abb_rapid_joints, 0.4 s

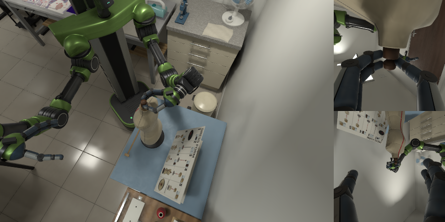R joints 51 85 70 77 -103 -139, 554 -486 1328, 23 85 -47, -97 22 -9, 126, tips 0 -73 146, 12 72 147, -12 71 147. L joints -13 72 76 65 -87 -127, 602 -133 1270, -49 -84 -22, 86 -51 -1, 19, tips 0 18 144, 12 -19 146, -12 -17 145. Torso joints 392. Base. Camera 928 -275 1921, -33 27 -91, 62 79 1
T_ROB_R: MoveAbsJ [51.5,84.7,69.6,76.9,-103.1,-139.3], vmax, fine, tool0;
T_ROB_R: g_MoveTo 126.1;
T_ROB_R: Set_thumb [0.0,-72.9,145.6];
T_ROB_R: Set_index [11.5,72.4,146.6];
T_ROB_R: Set_middle [-11.5,71.5,146.7];
T_ROB_L: MoveAbsJ [-12.7,71.8,76.2,65.3,-86.6,-127.5], vmax, fine, tool0;
T_ROB_L: g_MoveTo 18.6;
T_ROB_L: Set_thumb [0.0,17.7,143.9];
T_ROB_L: Set_index [11.5,-19.1,146.3];
T_ROB_L: Set_middle [-11.5,-16.9,145.3];
Set_torso [391.6];
Set_base [0.0,0.0,0.0];

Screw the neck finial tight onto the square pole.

T_ROB_R: MoveAbsJ [51.5,84.8,69.6,76.9,-103.2,-139.2], vmax, fine, tool0;
T_ROB_R: Set_index [11.5,73.2,146.6];
T_ROB_R: Set_middle [-11.5,71.8,146.6];
T_ROB_L: MoveAbsJ [-14.2,87.9,36.7,82.3,-95.0,-153.8], vmax, fine, tool0;
T_ROB_L: g_MoveTo 3.7;
T_ROB_L: Set_thumb [0.0,4.7,138.9];
T_ROB_L: Set_index [11.5,-5.1,141.3];
T_ROB_L: Set_middle [-11.5,-6.9,141.3];
